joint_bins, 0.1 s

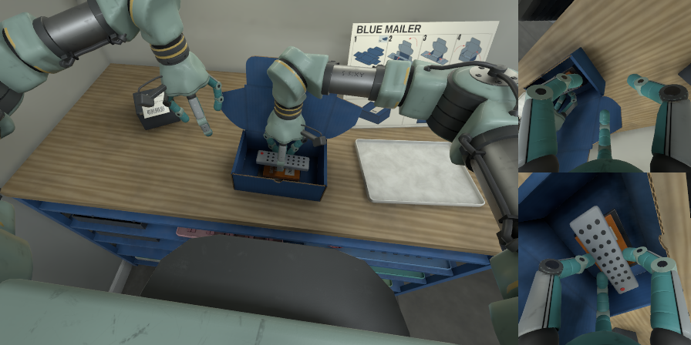R joints 87 12 -96 88 -124 100 107, 504 1 936, 0 0 -100, -47 88 0, 38, tips 0 -24 144, 34 18 147, -18 6 143. L joints 89 44 -76 107 -125 115 112, 492 191 1057, 5 -14 -99, 5 99 -14, 74, tips 0 46 146, 39 -23 146, -39 -22 146. Torso joints 406. Base. Head 7 55. Camera 99 11 1430, 57 7 -82, 13 -99 0

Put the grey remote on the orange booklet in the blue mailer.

127 128 127 128 127 127 129 42 128 128 128 128 128 128 128 128 128 128 128 128 128 128 128 128 133 128 128 128 128 128 128 128 128 128 128 128 128 128 128 128
